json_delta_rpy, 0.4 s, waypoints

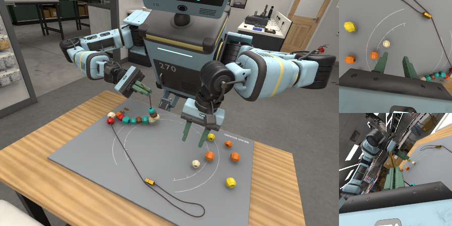R 448 22 161, 28 96 1, 74 -21 -64, 4. L 525 235 95, 7 -8 -99, 11 -99 9, 42. Base. Camera 961 307 475, -78 -29 -56, -42 90 11

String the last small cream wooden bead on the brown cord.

{"right": {"position": {"x": -0.4, "y": -0.4, "z": 0.1}, "rotation": {"roll": -0.1, "pitch": -0.2, "yaw": 0.0}, "grip": 0.00}, "left": {"position": {"x": 13.4, "y": 28.2, "z": -42.0}, "rotation": {"roll": 5.0, "pitch": 4.3, "yaw": 4.7}}, "base": {"forward": -0.1, "left": 0.0, "turn_left": 0.0}}
